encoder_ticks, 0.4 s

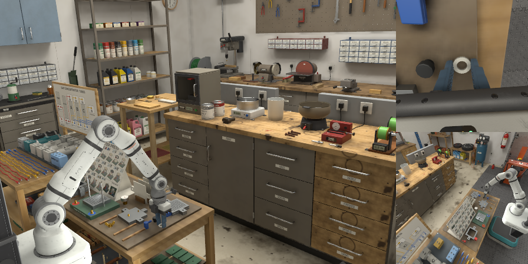R joints 14 37 114 0 30 -15, 529 -120 24, -1 0 -100, 1 -100 0, 28. Torso joints 418. Base. Camera -426 -1359 954, 68 68 -29, 70 -72 -5
2210,2466,3340,2046,2390,1883,28,418,0,0,2048

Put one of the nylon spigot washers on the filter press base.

2199,2423,3353,2045,2420,1888,24,418,0,0,2048
